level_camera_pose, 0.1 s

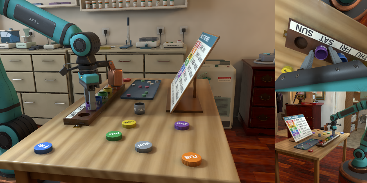R -185 294 912, 0 100 0, -44 0 90, 50. Camera 1091, -1 26 96, 100 3 0
R454573478500600500456500590050

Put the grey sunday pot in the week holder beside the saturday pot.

R456566478
